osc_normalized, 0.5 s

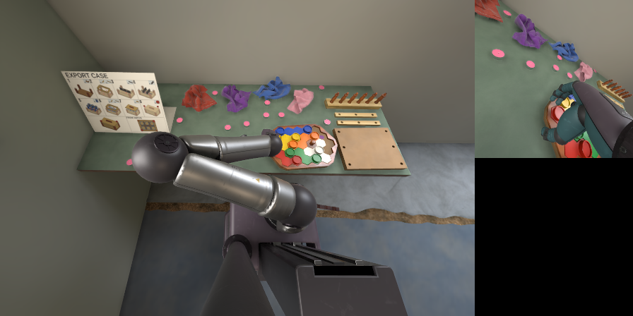R 377 31 118, 1 0 -100, 97 -22 1, 55, tips 15 12 124, 24 81 125, 6 82 125, -10 40 66, -21 40 59. Base. Camera 1 156 797, 41 0 -91, 0 -100 0

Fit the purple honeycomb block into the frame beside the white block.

[-0.031, 0.745, 0.001, -0.004, -0.002, 0.586, -0.15, 0.000, 0.000, 0.000, 0.000, 0.000, 0.000, 0.000, 0.000, 0.000, 0.000, 0.000, 0.000, 0.000, 0.000, 0.000, 0.000, 0.000, 0.000]
